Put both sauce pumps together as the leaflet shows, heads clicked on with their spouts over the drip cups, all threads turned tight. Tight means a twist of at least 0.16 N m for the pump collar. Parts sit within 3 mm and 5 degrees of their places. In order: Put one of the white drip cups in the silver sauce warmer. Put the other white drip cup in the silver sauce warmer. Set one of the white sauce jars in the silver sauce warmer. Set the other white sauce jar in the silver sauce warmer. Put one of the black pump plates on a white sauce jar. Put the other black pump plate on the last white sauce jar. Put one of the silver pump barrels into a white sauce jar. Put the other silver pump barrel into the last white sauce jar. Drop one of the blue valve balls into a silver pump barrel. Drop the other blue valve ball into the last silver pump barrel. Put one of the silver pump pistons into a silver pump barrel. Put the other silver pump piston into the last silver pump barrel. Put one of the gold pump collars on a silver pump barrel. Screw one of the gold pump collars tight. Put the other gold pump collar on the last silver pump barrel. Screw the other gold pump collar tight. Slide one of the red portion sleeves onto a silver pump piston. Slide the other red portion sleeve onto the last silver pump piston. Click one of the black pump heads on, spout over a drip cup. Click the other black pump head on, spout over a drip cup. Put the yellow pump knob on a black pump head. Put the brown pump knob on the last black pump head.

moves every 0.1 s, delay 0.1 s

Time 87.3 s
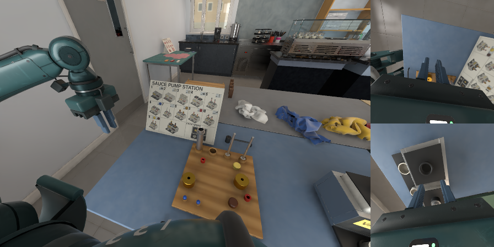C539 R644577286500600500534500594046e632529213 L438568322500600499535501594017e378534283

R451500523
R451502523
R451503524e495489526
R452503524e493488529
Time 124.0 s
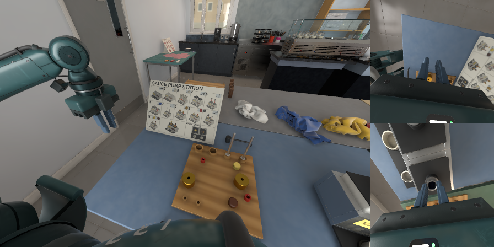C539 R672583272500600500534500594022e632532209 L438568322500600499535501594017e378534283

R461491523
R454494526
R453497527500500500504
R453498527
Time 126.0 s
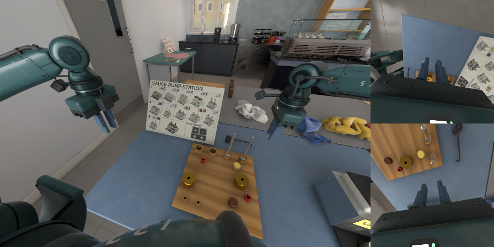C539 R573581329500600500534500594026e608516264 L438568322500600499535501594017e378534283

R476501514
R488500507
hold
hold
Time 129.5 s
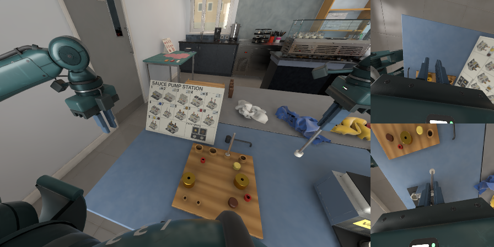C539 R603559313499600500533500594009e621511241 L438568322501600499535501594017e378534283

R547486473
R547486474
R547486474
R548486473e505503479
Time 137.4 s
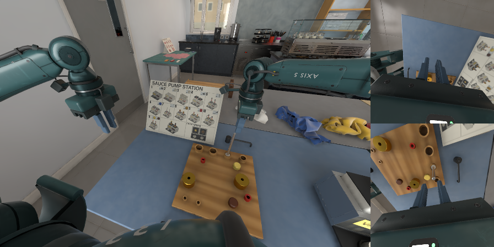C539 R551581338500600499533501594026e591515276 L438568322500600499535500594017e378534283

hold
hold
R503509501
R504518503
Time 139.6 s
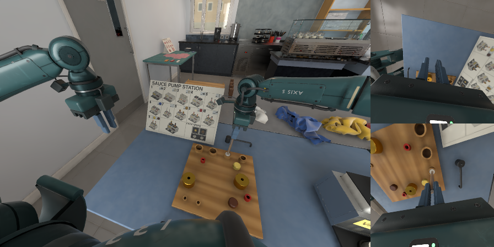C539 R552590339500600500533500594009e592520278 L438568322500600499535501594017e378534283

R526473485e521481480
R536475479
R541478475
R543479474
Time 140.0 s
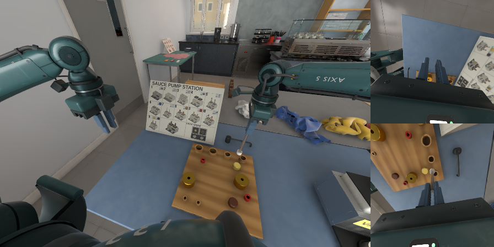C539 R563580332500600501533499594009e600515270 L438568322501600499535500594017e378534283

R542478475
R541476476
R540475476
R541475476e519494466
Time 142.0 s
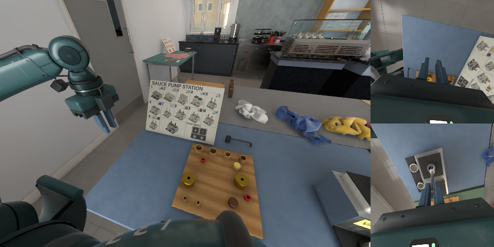C539 R643548283500600500534500594009e630518214 L438567322500600499535501594017e378534283

hold
hold
hold
R497506500
R495511499500500501500
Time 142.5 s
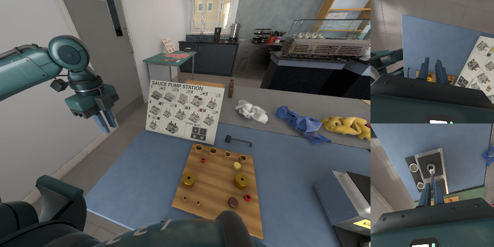C539 R642548283500600500534500594009e630519214 L438567322500600499535500594017e378534283

R497511498
R499508499
R500507500
R500507500
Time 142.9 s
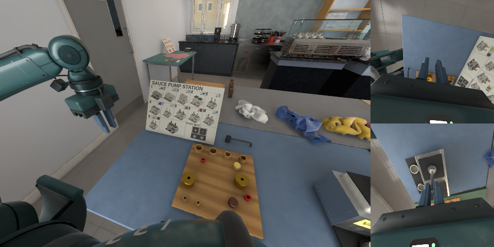C539 R641552283499600500534500594009e630520213 L438567322500600499535500594017e378534283

R500507500
R500507500
hold
hold
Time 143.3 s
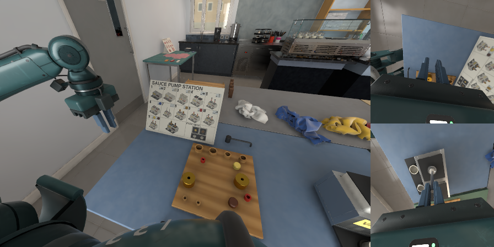C539 R641555283499600500534500594009e630522212 L438567322500600499535500594017e378534283

R500500500
hold
R500502500
R500509500
R500519500
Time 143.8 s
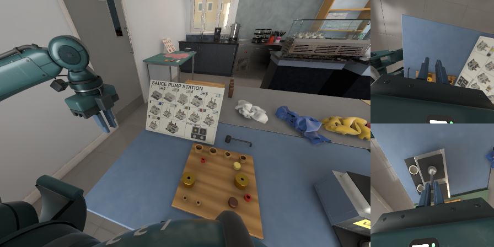C539 R641556283499600500534500594009e631522212 L438567322500600499535500594017e378534283

R500528500
R500533500
R500535500
R500534501
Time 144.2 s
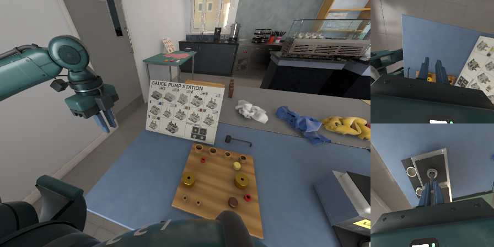C539 R641569283499600500534500594009e631526210 L438567322500600499535501594017e378534283

R500532500
R500527500e501505499
R500519500e500500498
R501511500
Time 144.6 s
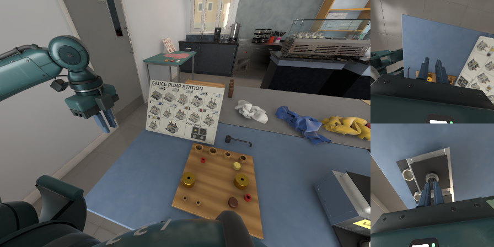C539 R641582283499600500534500594009e632530209 L438568322500600499535500594017e378534283

hold
R500501500
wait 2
R500500500500500500511
hold
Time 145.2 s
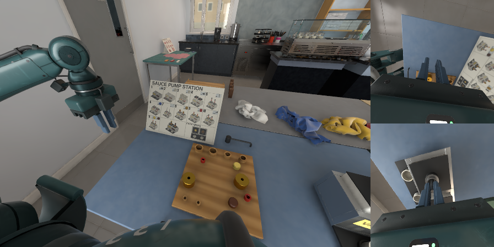C539 R641583283499600500534500594009e632530209 L438568322500600499535500594017e378534283

hold
hold
hold
hold
R500489500
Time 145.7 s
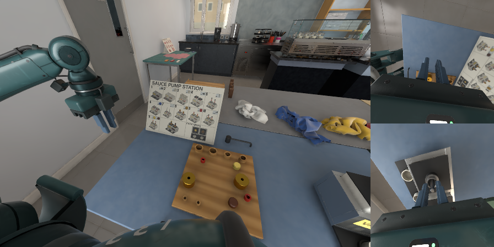C539 R641583283499600500534500594020e632530209 L438568322500600499535501594017e378534283

R497478501
R482475503500498500500
R465479506500496500500
R452487508500495500500
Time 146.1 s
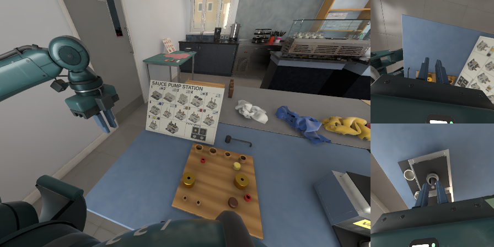C539 R638576283499600501533500594020e632528209 L438568322500600499535500594017e378534283

R446494509500494500500
R445500509499494500500
R444503509499494500540e496485520
R445508509500494501540e495485522
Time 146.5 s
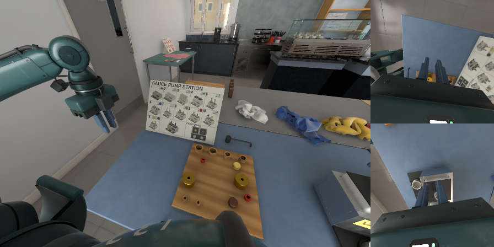C539 R613573288500600500524500597020e631523217 L438568322500600499535501594017e378534283

R445511509500494501540e494487526
R445515509500494501540e492488531
R446515510500494501532e490488534
R445515510500494501500e487489538
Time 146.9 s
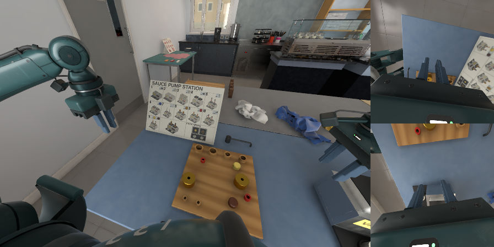C539 R593577291500600500516500599046e628518226 L438568322500600499535500594017e378534283

R446515509500495500500e483490541
R446516509501495500500e479491543
R446515510501494501500e476493543
R445515510500494501500e472495544
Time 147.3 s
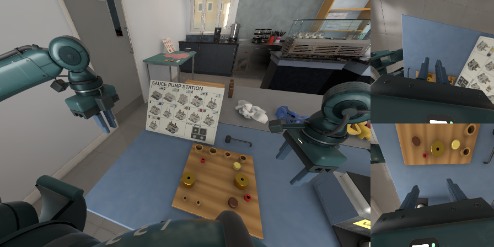C539 R567584295501600500507500600069e618513248 L438568322500600499535500594017e378534283

R445516510500494501500e468498544
R446517509500494501500e465501543
R447518509500494501500e462504541
R448520509501494501500
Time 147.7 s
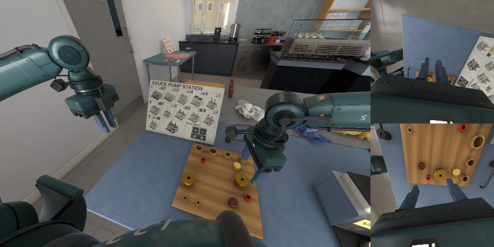C539 R546590299500600499499501600069e607512263 L438568322500600499535500594017e378534283

R448522510501494501500
R449523509501495500500
R450524509500495500500
R451526509500494501500
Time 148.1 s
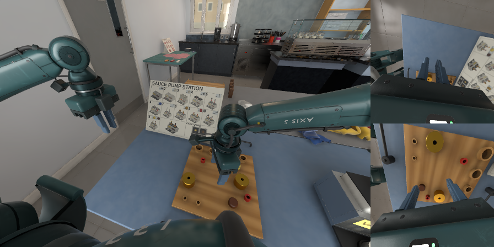C539 R524599303500600500491500600069e589517278 L438568322500600499535501594017e378534283

R455526508501494501500
R465521506501496500500
R476514505501497500500e476508507
R488508503
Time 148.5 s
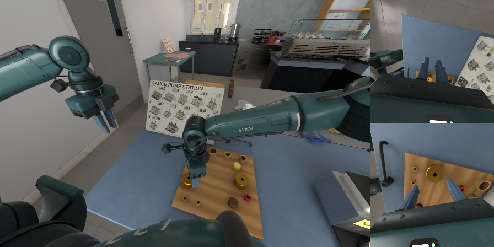C539 R506610306500600500483500599069e571526287 L438568322500600499535501594017e378534283

hold
hold
hold
R502508503
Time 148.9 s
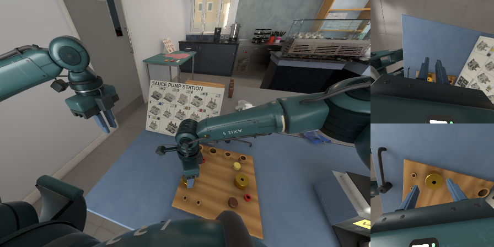C539 R502612307500600500482500598069e568526288 L438568322500600499535500594017e378534283

R504518505
R503524504
R502525501
R500521500
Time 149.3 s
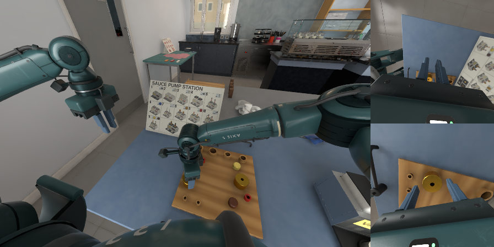C539 R504619308500600500482500598069e567532289 L438568322500600499535501594017e378534283

R500515500
R500507500
R500502500
hold
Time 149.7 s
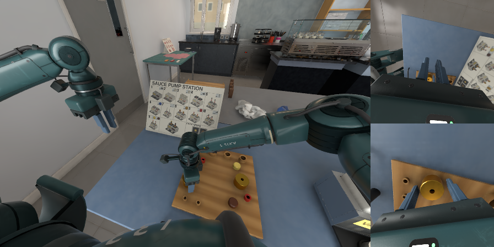C539 R504625308500600500482500598069e566534289 L438568322500600499535501594017e378534283

R500500500500500500460
R500500500500500500460
R500500500500500500460
R500500500500500500460
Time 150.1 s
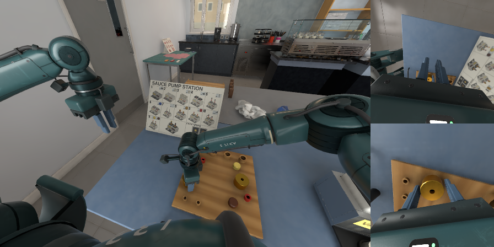C539 R504625308500600500482500598056e566534289 L438568322500600499535501594017e378534283

R500500500500500500490
R500500500500500500490
R500500500500500500490
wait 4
R502490500
R507481499
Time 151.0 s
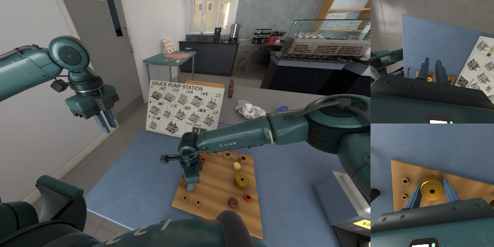C539 R504624308500600500482500598051e567534289 L438568322500600499535501594017e378534283

R523479497500498499500
R540483494500495499500
R549485493500495500500
R551485493499495500500e545483480
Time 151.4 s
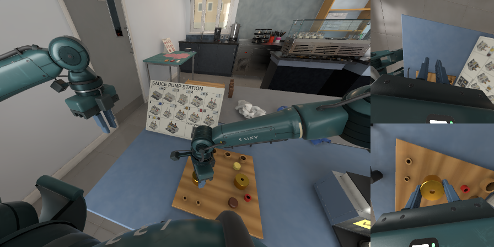C539 R516616306500600501478499597051e576528286 L438568322501600499535501594017e378534283

R551484493499494500500e544483476
R551483493500494499500
R551481493500495499500
R550479493499495499500
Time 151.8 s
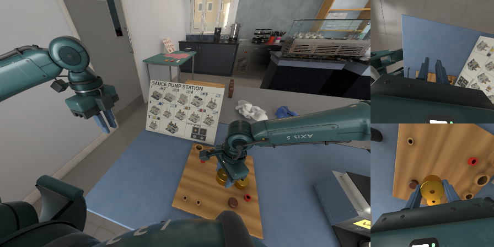C539 R537609303500600501470499595051e595521276 L438568322501600499535501594017e378534283

R549479493499495500500
R549479493500495500500
R549479493500495499500e530492460
R549478493499495499500e526493459
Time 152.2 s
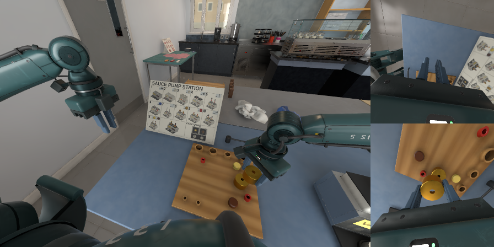C539 R561599299500600501462499592051e615517255 L438568322501600499535500594017e377534283

R549478493499495499500e524498459
R549479493500495500500e521501459
R549478493500495499500
R549478493500495499500
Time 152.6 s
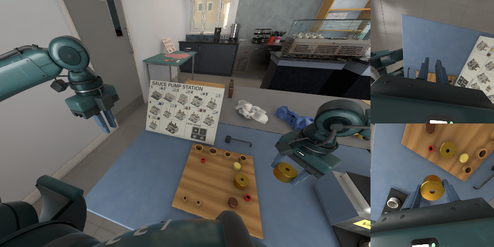C539 R579591296500600501455499590051e623517242 L438568322501600499535500594017e378534283

R548478493499495499500
R549478493499495500500
R549478493500495500500
R549478493500495499500e505505475
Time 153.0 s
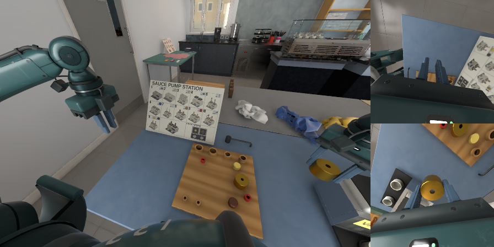C539 R603581293499600500448499585051e630521223 L438568322501600499535501594017e378534283

R548478494500495499500e503503480
R548478494500495499500e502503484
R549478493500495499500e501502488
R549478493499495499500e500499492
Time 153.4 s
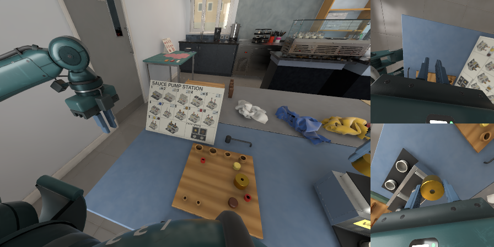C539 R624571290500600501441499581051e631522215 L438568322500600499535501594017e378534283

R547478493499495499500
R545479494500495499500
R535484496500496499500
R524490497
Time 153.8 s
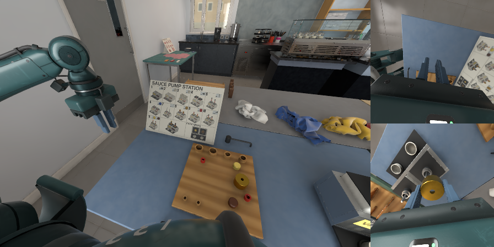C539 R642563287500600500436500577051e630522214 L438568322500600499535500594017e378534283

R512495499500499499500
hold
hold
hold
hold
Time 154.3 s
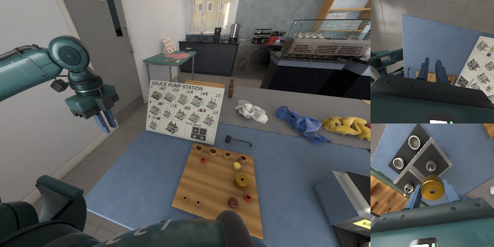C539 R645562286500600500435500576051e631522214 L438568322500600499535501594017e378534283

R496507498
R493514494
R492518492499500501500
R492518493
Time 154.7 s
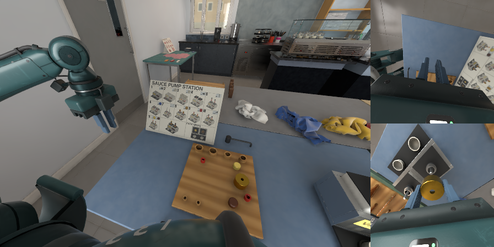C539 R643567284500600500435500576051e631525212 L438568322500600499535501594017e378534283

R494515496
R497510498
R499508499
R500507500
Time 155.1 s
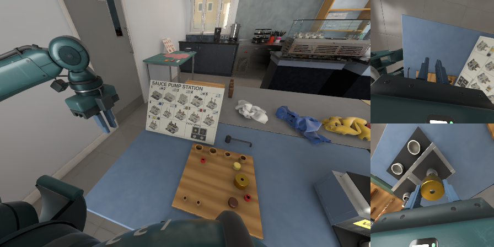C539 R641572283500600499435500576051e632527210 L438568322500600499535501594017e378534283

R500507500
R500507500
R500507499
R500509500
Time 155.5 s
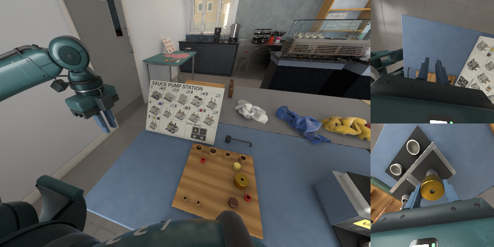C539 R641575283500600499435500576051e632528210 L438568322500600499535501594017e378534283

R500515500
R500522500
R500527500
R500527500
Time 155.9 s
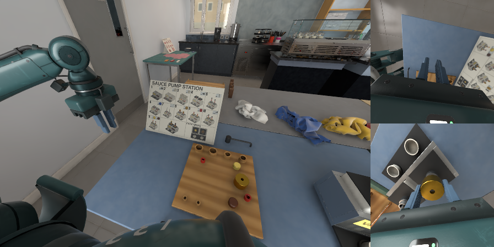C539 R641582283500600499435500576051e632529209 L438568322500600499535500594017e378534283

R500520500
R500511500
R500504500
hold
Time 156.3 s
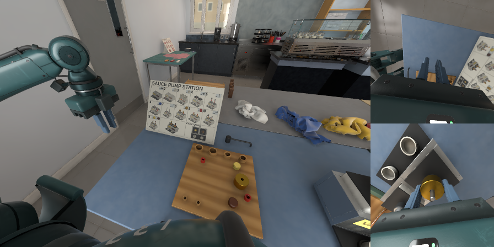C539 R641590283499600500435500576051e632532209 L438568322500600499535500594017e378534283

hold
R500501500500522500500
R500501500500544500500
R500501500499554500500
R500501500499554500500
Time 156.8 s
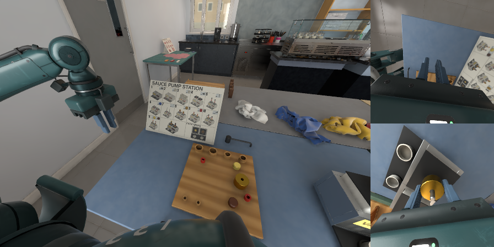C539 R641590283499600500462500592051e632532209 L438568322500600499535500594017e378534283

R500501499500553500500
R500501499500554500500e500498501
R500501500499554500500
R500501500500554500500
